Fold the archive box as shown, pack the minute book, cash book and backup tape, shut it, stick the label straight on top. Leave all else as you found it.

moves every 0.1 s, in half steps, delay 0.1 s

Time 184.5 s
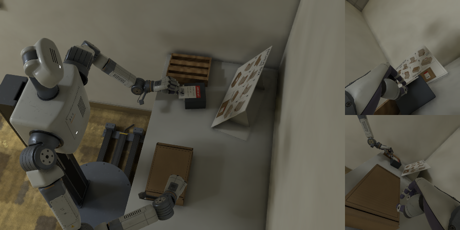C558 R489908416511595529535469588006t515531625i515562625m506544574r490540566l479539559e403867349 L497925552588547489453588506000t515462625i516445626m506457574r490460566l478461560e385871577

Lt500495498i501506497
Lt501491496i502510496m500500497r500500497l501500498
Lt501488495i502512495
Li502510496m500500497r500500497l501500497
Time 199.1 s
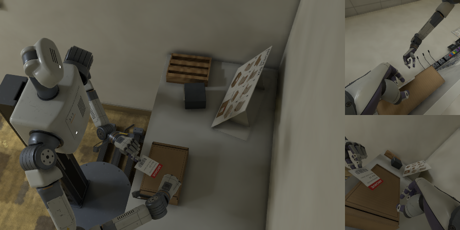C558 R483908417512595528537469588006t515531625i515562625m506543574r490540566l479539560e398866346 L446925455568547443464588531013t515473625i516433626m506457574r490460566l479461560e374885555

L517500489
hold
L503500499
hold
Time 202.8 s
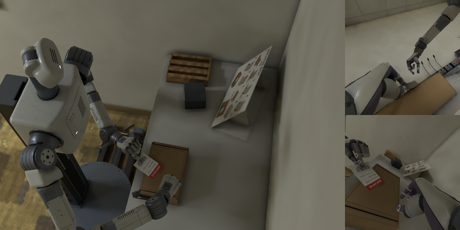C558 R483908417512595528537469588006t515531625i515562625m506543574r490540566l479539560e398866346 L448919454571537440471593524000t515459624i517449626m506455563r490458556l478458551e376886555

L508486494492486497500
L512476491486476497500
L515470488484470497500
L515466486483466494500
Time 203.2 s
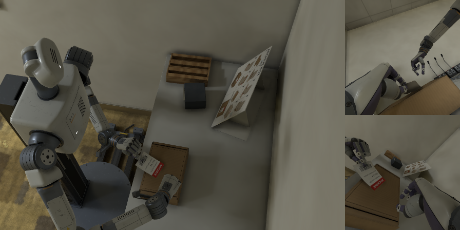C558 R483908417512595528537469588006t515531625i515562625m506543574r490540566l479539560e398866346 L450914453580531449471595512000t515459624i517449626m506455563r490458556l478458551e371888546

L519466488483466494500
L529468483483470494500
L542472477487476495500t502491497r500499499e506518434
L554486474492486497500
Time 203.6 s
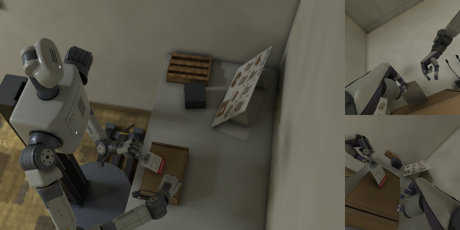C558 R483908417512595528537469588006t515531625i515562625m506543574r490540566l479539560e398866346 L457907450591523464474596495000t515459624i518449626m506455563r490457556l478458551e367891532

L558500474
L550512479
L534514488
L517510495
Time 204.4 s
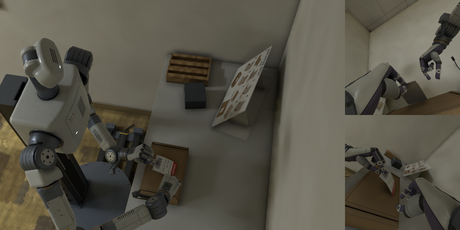C558 R483908417512595528537469588006t515531625i515562625m506543574r490540566l479539560e398866346 L468909445591522466474596493000t515459624i518449626m506455563r490457556l478458551e375895524

L498506499500498500500
R501500503 L496512499499496502500t503491497i501511496
R503502516 L496518499501496504500
R508504532 L496524501503498510500
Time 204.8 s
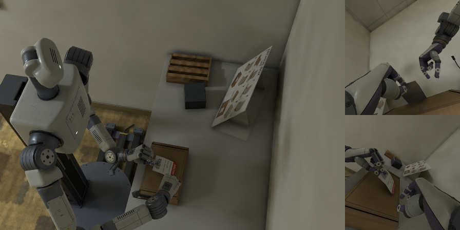C558 R483908417512595528537469588006t515531625i515562625m506543574r490540566l479539560e398866346 L467911445592523468474596492000t515460624i517449625m506455563r490457556l478458551e374895523

R512508555 L493526502503500516500
R515510573e534512531 L493522502503500522500
R516512582 L493518502505500523500
R516512576 L496512501505500517500t504489496i502509496
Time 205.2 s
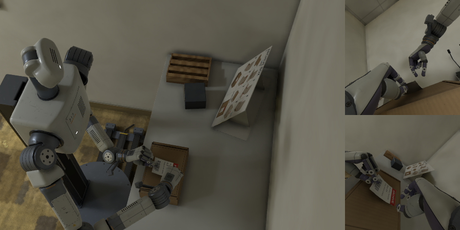C558 R486910431512595528537469588006t515531625i515562625m506543574r490540566l479539560e405869353 L466916445588536469460592495000t515460624i517450625m506455563r490457556l478458551e369893522

R513520566 L496506501503500510500
R511526553
R507530534
R503530516 L500500500t503491497i501511496
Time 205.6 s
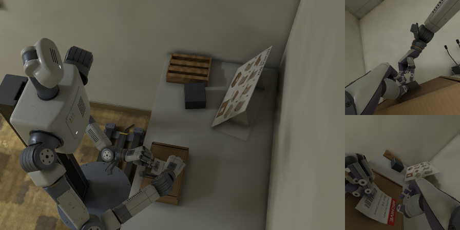C558 R488914442511595528537469588006t515531625i515562625m506543574r490540566l479539560e409872359 L465917445586541469456590496000t516459624i518449625m506455563r490457556l478458551e367893522

R501530504
R499528502
R500524500
R500520500
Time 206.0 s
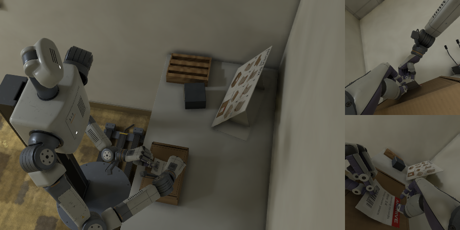C558 R489919443512595529537469588005t515533624i515562625m506543574r490540566l479539560e409874363 L465917445586540469457590496000t516459624i517449625m506455563r490457556l478458551e367893522

hold
hold
Rt499495501
hold
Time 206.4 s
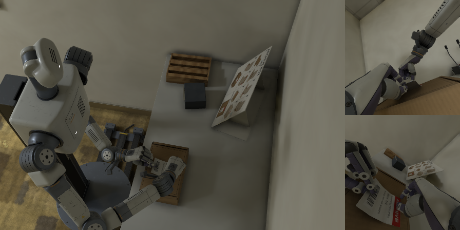C558 R489920444512595528537469588002t516536623i515562625m506543574r490540566l479539560e409874363 L465917445586540469457590496000t516459624i517449625m506455563r490457556l478458551e367893522

Rt499492501 Lt503493498i501508497
Rt499491502 Lt501498499i500503499
Rt499491502 Lt500501500i500499500
Rt499490502 Lt500503500i500497500
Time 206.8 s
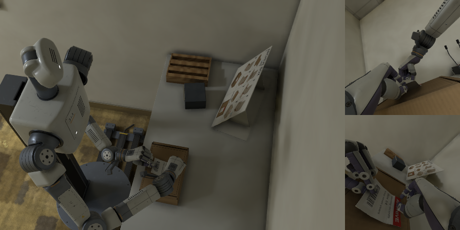C558 R489920444512595529537469588002t515535623i515562625m506543574r490540566l479539560e409875363 L465917445586540469457590496000t515460624i517448626m506455563r490457556l478458551e367893522

Rt499489503 Lt500505500i499495500
Rt499489503 Lt500509500i499491500m500501505r500502504l501502502
Rt499488503 Lt500509500m500501504l500501503
Rt499488503 Lt500507500m500501507r500502507l501502506
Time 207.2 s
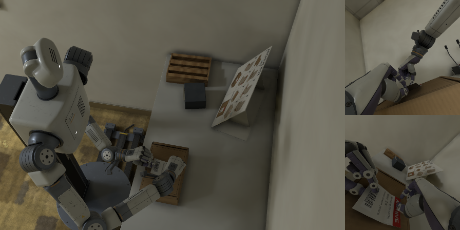C558 R489920444512595529537469588003t515535623i515562625m506543574r490540566l479539560e409875363 L465917445586540469457590496004t515468624i516442625m507456565r490458558l478459552e367893522

Rt499487503 L500500500t501504500m500499504l500500504
L496500501m500499504r500500504l500500502
Rt499486502 L491500501m500500502r500500502l500500502
R497516497 L487500502t501500500m500500502r500500502
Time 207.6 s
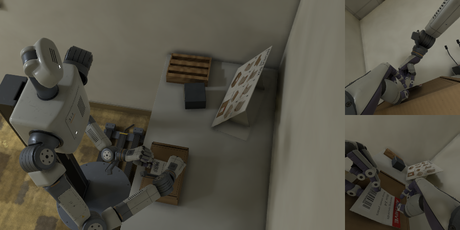C558 R489919444512595529537469588003t515534624i515562625m506543574r490540566l479539560e409874363 L465917445586540469457590496010t515472624i516439625m507455571r490460564l478460557e367893522

R500500500500500500500t498485502 L503502499r500500502
R500500500 Lt502499500m500500502l501500501
Rt498487502
Lt501499501
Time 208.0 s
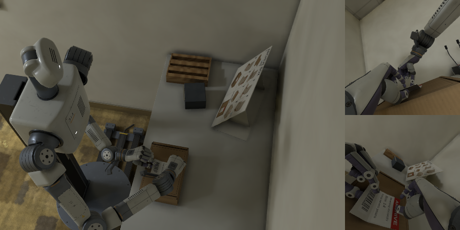C558 R489919445512595529537469588010t515527625i515562625m506543574r490540566l479539560e410874363 L465917446586540469457590496008t515471624i516439625m507456573r490460566l479460559e367893522

Rt499493501 Lm500501501l500501501
hold
Rt498495501 L500500500t500502500i500499500
L496500501t500503500
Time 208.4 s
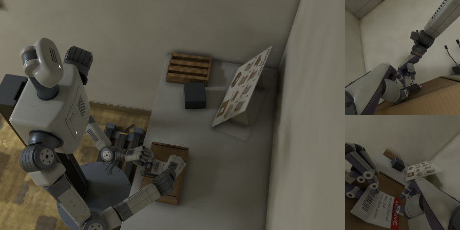C558 R489919445512595529537469588010t515527625i515562625m506543574r490540566l479539560e410874363 L465917445586540469457590496006t516469625i516439625m507456574r490460566l478461560e367893522

Rt498496501 L491500501
Rt498497501 L489498502
L484498503
Rt497497500 L482496502t500499499
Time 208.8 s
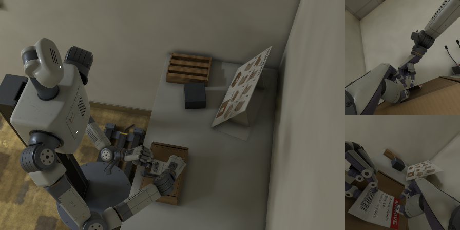C558 R489919444512595529537469588009t516529626i515562625m506543574r490540566l479539560e410874363 L464917446586540469457590496011t515473625i516438625m507456574r490460566l478461560e366892522

R500500500t497498500 L503500499t500498499
Rt496498500 Lt500497499
Lt500497500
Rt500502499
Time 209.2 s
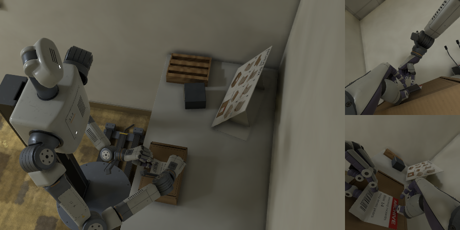C558 R489919444512595529537469588010t514528625i515562625m506543574r490540566l479539560e410874363 L464917446586540469457590496008t515471624i516438625m507456574r490460566l478461560e366892522

Rt500502499
Rt501502499
Rt501502500
hold
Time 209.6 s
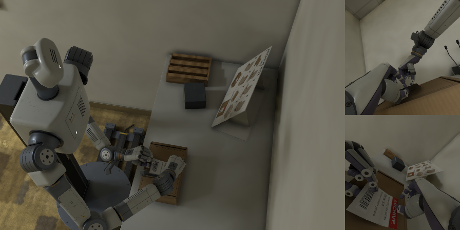C558 R489919444512595529537469588007t514530624i515562625m506543574r490540566l479539560e410874363 L464917446586540469457590496007t516469624i516438625m507456574r490460566l478461560e366892522

hold
R496498499
R488496498
R477496498
R468496501
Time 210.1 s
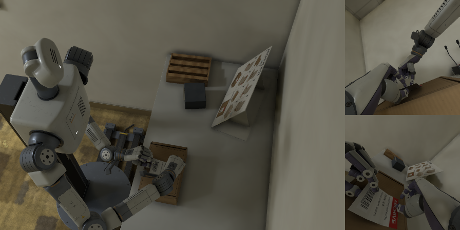C558 R488918444512595529537469588006t515531625i515562625m506543574r490540566l479539560e409874362 L464917446586540469457590496007t516469624i516438625m507456574r490460566l478461560e366892522

R467502503
R476514502
R489518502
R495518502
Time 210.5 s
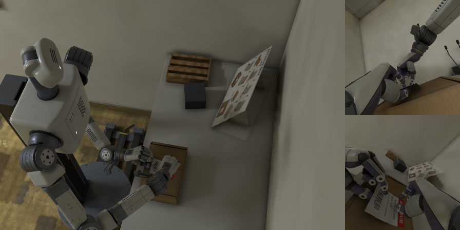C558 R482919444512595529537469588006t515532624i515562625m506543574r490540566l479539560e404875360 L464917446586540469457590496007t516469624i516438625m507456574r490460566l478461560e366892522

R497516501 L493500502
R499516502 L482500504
L474498508
Rt501496501 L472498507
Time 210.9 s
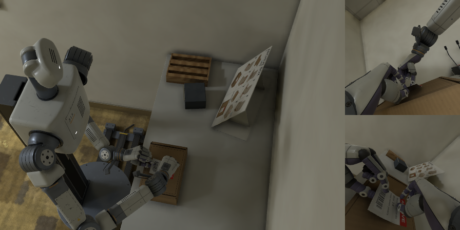C558 R482919444512595529537469588004t514534624i515562625m506543574r490540566l479539560e404875360 L462917446586540469457590496007t516469624i516438625m507456574r490460566l478461560e365892523

L476496507
Rt501495501 L482498504
L490498503
Rt502494501 L497500501
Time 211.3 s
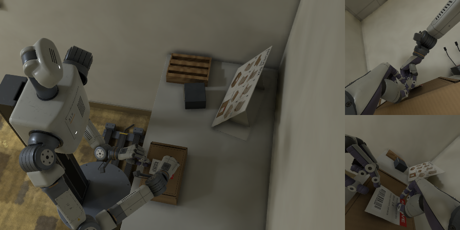C558 R482920444512595529537469588004t515534624i515562625m506543574r490540566l479539560e404875360 L456916447586540469457590496007t516469624i516438625m507456574r490460566l478461560e361890525

hold
Rt502494502
hold
Rt501493502
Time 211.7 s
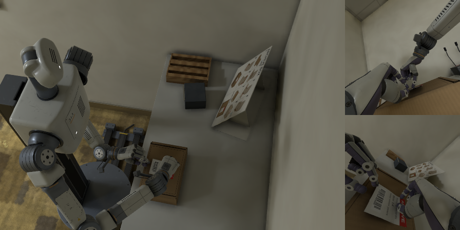C558 R482920444512595529537469588005t515533623i515562625m506543574r490540566l479539560e405875360 L456916447586540469457590496007t516469624i516438625m507456574r490460566l478461560e361890525

hold
Rt501493502 L504500501
Rt502492502
hold
hold
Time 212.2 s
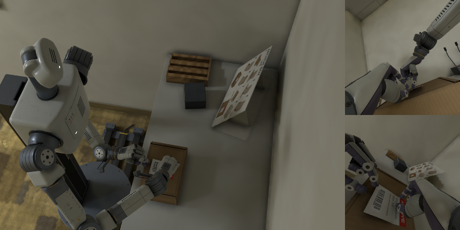C558 R482919444513595529537469588005t515533624i515562625m506543574r490540566l479539560e405875360 L456916447586540469457590496007t516469624i516438625m507456574r490460566l478461560e361890525

L489502502t499505500i499495500
Rt501492502 L475502506500502500500
Rt501491502 L469506510505512504500
L474508514511522506500t500501500
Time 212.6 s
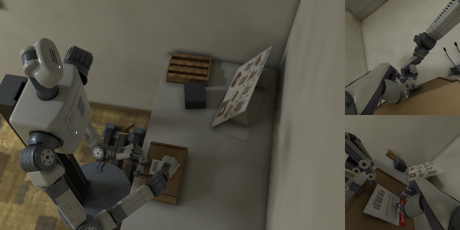C558 R482919444513595529537469588005t515533624i515562625m506543574r490540566l479539560e405875360 L453916448586540469457590497012t515473624i515434625m507456574r490460566l478461560e359889526

L480512514516528510500
L487512512516530510500
Rt501491502 L490512509516530510500
L490514509516530508500
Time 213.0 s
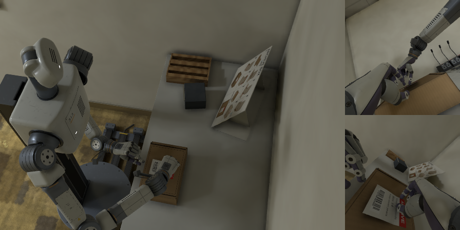C558 R482919444513595529537469588005t515532624i515562625m506543574r490540566l479539560e405875360 L448918450577549458452587513014t515474624i515433625m507456574r490460566l478461560e359887538

L492514510516530508500
L492514510516530510500
Rt501490503 L495520509516530510500
L500532506514528507500
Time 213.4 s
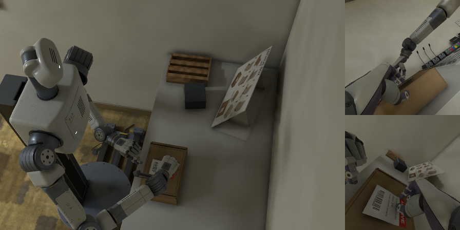C558 R482919444513595529537469588006t515532624i515562625m506543574r490540566l479539560e405875360 L446922452564558449452581534014t515474624i515433625m507456574r490460566l478461560e364884550

L509546503509516505500
L518554498503506503500
L521536495
R496520501t502490501 L518514496
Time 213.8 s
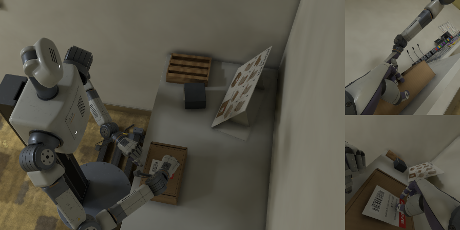C558 R482919444513595529537469588006t515532625i515562625m506543574r490540566l479539560e405875360 L447931452554564446454577545014t515474624i515433625m507456574r490460566l478461560e375886555

R484518503 L511502498
R472518507
R463516508t503489501 Li500498500
R463514508t506489501
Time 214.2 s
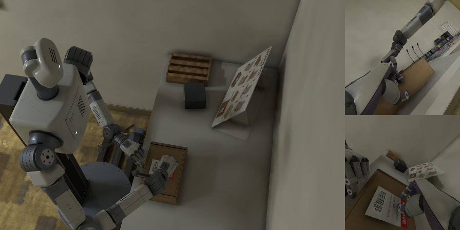C558 R480919445513595529537469588005t511532624i515562625m506543574r490540566l479539560e403876360 L448932452554564446454577545013t515474624i515435625m507456574r490460566l478461560e376886554

R475516504t507489502 Li499496501
R487514502t508489502
hold
R496514501t508489502 Li499495501
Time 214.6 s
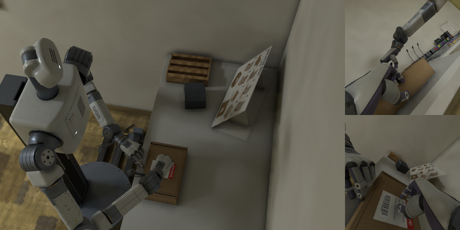C558 R476919446513595529537468588006t512531624i515562625m506543574r490540566l479539560e401876358 L448932452554564446454577545013t515474624i515435625m507456574r490460566l478461560e376886554

R493514502
R480514503t508490502
R466514507 Li499494501
R457514508
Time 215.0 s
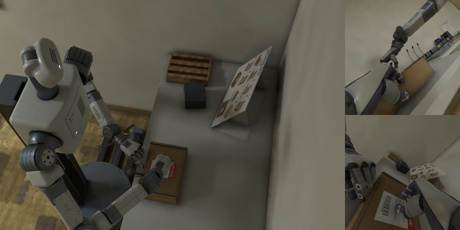C558 R474919446513595529536468588007t515530624i515562625m506543574r490540566l479539560e400876358 L448932452554564446454577545013t515474624i515435625m507456574r490460566l478461560e376886554

R455514508t505491502
R461514508 Li498493501
R473514505t504491503
R484514503
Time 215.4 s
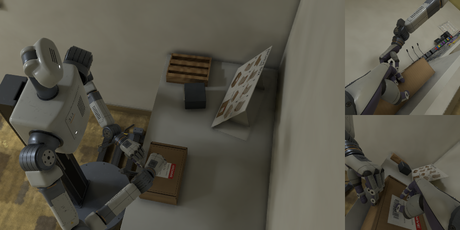C558 R467919448513595529537468588007t517531624i515562625m506543574r490540566l479539560e395877356 L448932452554564446454577545013t515474624i515434625m507456574r490460566l478461560e376886554

hold
Rt504490502 Li499492501
hold
R496514501t504485501i500506500
R496506501t504482500i500508500
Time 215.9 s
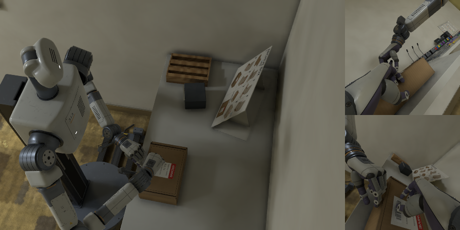C558 R465919448513595529536468588007t516531625i515563625m506543574r490540566l479539560e394877356 L448932452554564446454577545013t515474624i515434625m507456574r490460566l478461560e376886554

R497496497t504481500 L504500499i498492501
R495478479499502502500t502483500 L497496503
R492462457499504502500 L487488512i498492501
R485456433499508502500t497504500 L481472529
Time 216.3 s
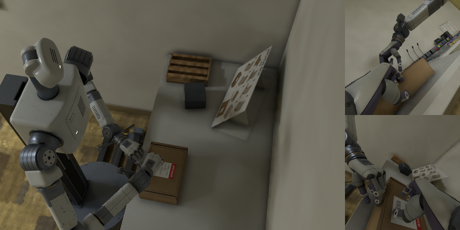C558 R464915444512595528538469587029t519512625i515569625m506543574r490540566l479539560e392874352 L447931453554564446454577545017t515474624i514427626m507456574r490460566l478461560e375885556

R478460416497508501500t496511500 L481456548i500502500e486462552
R477464409497510501500t497511500 L495442562i501506499e492454565
R477464407497510501500 L511434572i501506499
R477466407497510501500 L529438576502502501500
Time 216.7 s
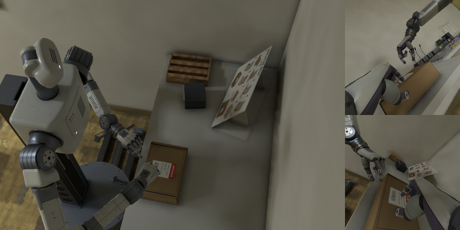C558 R460908428513596526544471585019t515522625i515569625m506543574r490540566l479539560e385867342 L446922463554564446454577545015t515474624i514430626m507457574r490460566l478461560e372879564

R478466405497508501500 L541444578503502503500
R478466405497508501500 L553452578503502503500
R479466410497508501500 L555456579503502503500i500501500
R483472428497508501500 L558458577503502503500
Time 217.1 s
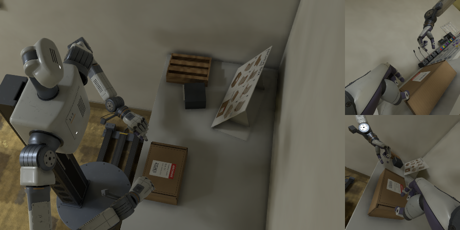C558 R455900409514596523549473583018t515523625i515569625m506543574r490540566l479539560e374852331 L454911479552566446453575547014t515474624i515432625m507457574r490460566l478461560e376867579

R487480447499506502500 L554460576503502503500
R493490472 L544468562503502503500
L535476546
R501502498 L519488524502500501500
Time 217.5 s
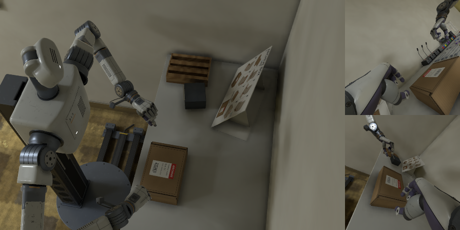C558 R453896399514596522552473581018t515523625i515569625m506543574r490540566l479539560e367842326 L464903493549569447452572550014t515474624i515432625m507457574r490460566l478461560e387852591

L507496509
hold
hold
hold
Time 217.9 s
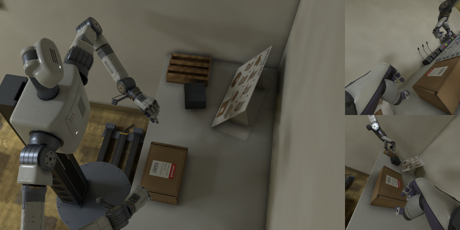C558 R453896399514596522552473581018t515523625i515569625m506543574r490540566l479539560e367842326 L466902495549569447452572550014t515474624i515432625m507457574r490460566l478461560e390848593

hold
L498502499
hold
hold
hold
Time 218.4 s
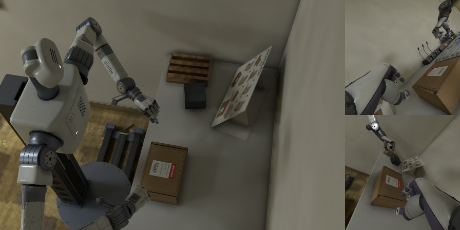C558 R453896399514596522552473581018t515523625i515569625m506543574r490540566l479539560e367842326 L466902495549569447452572550014t515474624i515432625m507457574r490460566l478461560e389849593

hold
hold
hold
hold
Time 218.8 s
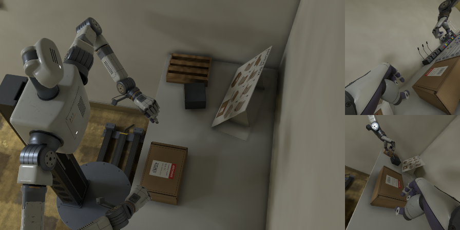C558 R453896399514596522552473581018t515523625i515569625m506543574r490540566l479539560e367842326 L466902495549569447452572550014t515474624i515432625m507457574r490460566l478461560e389849593

hold
hold
hold
hold
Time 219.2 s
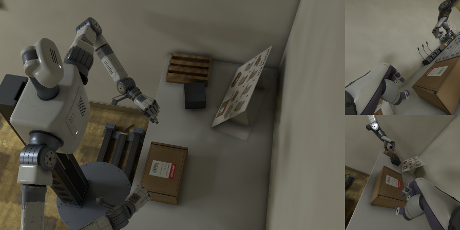C558 R453897399514596522552473581018t515523625i515569625m506543574r490540566l479539560e367842326 L466902495549569447452572550014t515474624i515432625m507457574r490460566l478461560e389849593

hold
hold
hold
hold
